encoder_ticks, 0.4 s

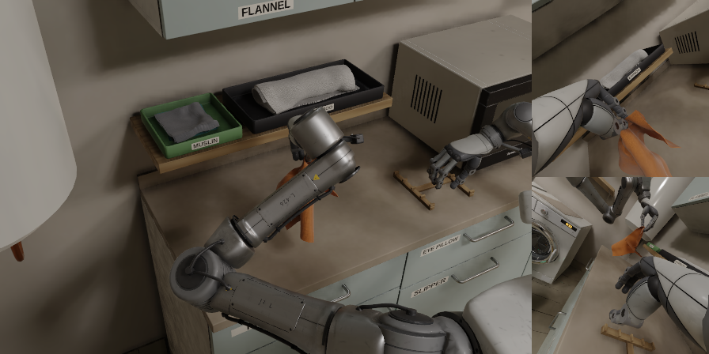R joints 52 47 -25 88 113 -81 -52, 662 -169 114, -2 37 -93, -6 93 37, 42, tips 14 22 134, 25 80 136, 6 80 135, -12 80 132. L joints 58 57 -25 129 50 -96 59, 637 225 287, 27 -7 -96, -96 7 -27, 0, tips 18 -45 133, 25 -56 136, 3 -52 134, -11 -49 131. Torso joints 663. Base. Camera -330 543 996, 78 -18 -61, -23 -97 -1
2643,2582,1768,3045,3335,1125,1456,42,14,22,134,25,80,136,6,80,135,-12,80,132,2703,2699,1761,3518,2616,955,2725,0,18,-45,133,25,-56,136,3,-52,134,-11,-49,131,663,0,0,2048

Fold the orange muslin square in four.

2643,2582,1768,3045,3335,1126,1456,42,14,21,134,25,80,136,6,81,135,-12,80,132,2788,2618,1663,3491,2525,866,2841,0,22,-79,114,19,-32,124,5,-41,129,-11,-51,132,663,0,0,2048
